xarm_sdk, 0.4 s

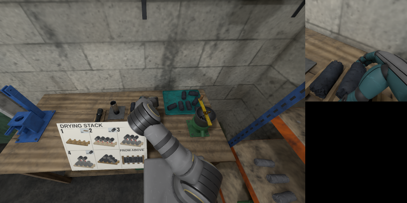R 575 223 67, 4 48 -88, 100 -7 1, 80, tips 10 -6 103, 19 87 103, 4 86 104. Base. Head -3 50. Camera 17 156 761, 64 -3 -77, -5 -100 0
arm.set_servo_cartesian([575.0, 223.2, 66.8, 179.5, -28.5, 86.4])
arm.set_gripper_position(847)
arm.move_thumb(10.4, -6.5, 103.5)
arm.move_index(18.8, 86.6, 103.2)
arm.move_middle(3.6, 86.3, 104.1)
base.move(0.0, 0.0, 0.0)
head.move(-2.9, 49.9)

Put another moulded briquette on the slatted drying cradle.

arm.set_servo_cartesian([573.8, 225.1, 59.2, 180.1, -28.5, 87.6])
arm.set_gripper_position(684)
arm.move_thumb(8.8, 7.1, 104.1)
arm.move_index(18.3, 67.8, 105.5)
arm.move_middle(3.5, 67.6, 103.6)
base.move(0.2, 0.2, 0.0)
head.move(-2.8, 49.9)
